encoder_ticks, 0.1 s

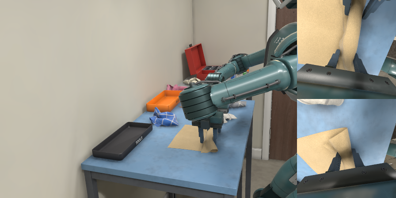R joints 65 36 -87 117 69 -79 -9, 352 -62 20, -1 18 -98, -100 0 1, 34. L joints 76 33 -99 117 72 -71 -5, 353 53 20, 1 -17 -99, -100 2 -1, 41. Torso joints 373. Base. Camera 142 1076 499, 39 -88 -28, -92 -39 -7
2790,2453,1057,3380,2831,1154,1945,34,2908,2425,926,3374,2867,1239,1987,41,373,0,0,2048

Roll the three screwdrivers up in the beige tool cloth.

2790,2453,1057,3380,2831,1154,1944,32,2908,2424,926,3374,2867,1239,1987,38,373,0,0,2048
